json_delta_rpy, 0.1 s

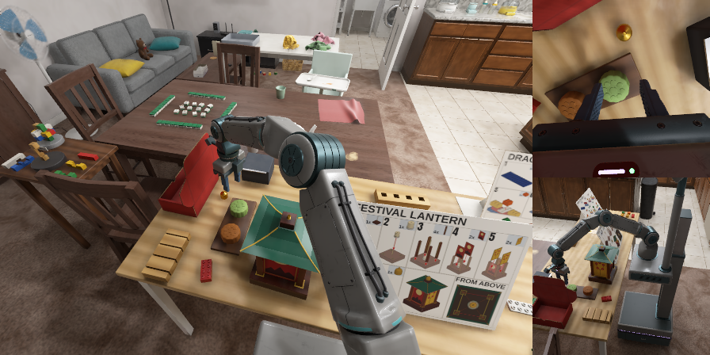R 560 424 120, -3 1 -100, 94 -35 -3, 50. Base. Camera 4 169 725, 70 16 -69, 23 -97 0

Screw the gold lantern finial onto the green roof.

{"arm": {"position": {"x": 3.8, "y": 13.4, "z": -7.2}, "rotation": {"roll": 0.0, "pitch": 0.1, "yaw": 4.7}}}
